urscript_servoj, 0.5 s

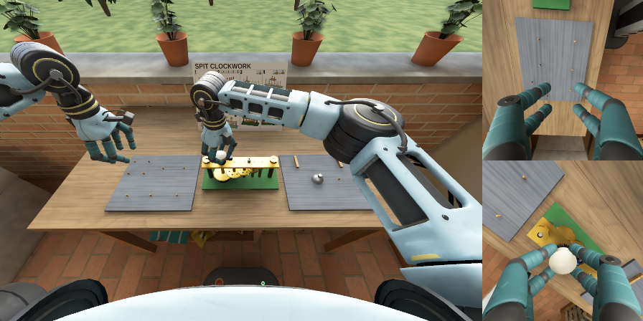R joints 92 1 -89 73 -89 92 -63, 466 70 144, 1 0 -100, 71 -70 1, 15, tips 19 -15 130, 19 16 130, -19 17 130, -19 -16 130. L joints 115 74 -103 112 -80 98 -140, 420 334 212, 0 0 -100, -100 -5 0, 33, tips 19 24 131, 19 -25 131, -19 -24 131, -19 24 131. Torso joints 678. Base. Head 0 52. Camera 126 1 552, 62 0 -79, 0 -100 0
servoj([1.5974, 0.0114, -1.5481, 1.2694, -1.5590, 1.5990, -1.1058]) # right
rq_move(220) # right
set_thumb([0.019, -0.015, 0.130]) # right
set_index([0.019, 0.016, 0.130]) # right
set_middle([-0.019, 0.017, 0.130]) # right
set_ring([-0.019, -0.016, 0.130]) # right
servoj([2.0094, 1.2962, -1.7934, 1.9470, -1.3907, 1.7150, -2.4420]) # left
rq_move(180) # left
set_thumb([0.019, 0.024, 0.131]) # left
set_index([0.019, -0.025, 0.131]) # left
set_middle([-0.019, -0.024, 0.131]) # left
set_ring([-0.019, 0.024, 0.131]) # left
set_torso([0.678])
set_base([0.000, 0.000, 0.0000])
set_head([0.0005, 0.9067])

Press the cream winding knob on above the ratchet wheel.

servoj([1.5987, 0.0095, -1.5480, 1.2652, -1.5544, 1.6037, -1.1088]) # right
rq_move(255) # right
set_thumb([0.019, -0.001, 0.124]) # right
set_index([0.019, -0.007, 0.119]) # right
set_middle([-0.017, -0.005, 0.120]) # right
set_ring([-0.019, 0.005, 0.120]) # right
servoj([2.0103, 1.2922, -1.7925, 1.9403, -1.3888, 1.7172, -2.4445]) # left
rq_move(179) # left
set_index([0.019, -0.024, 0.131]) # left
set_torso([0.677])
set_base([0.000, 0.000, 0.0002])
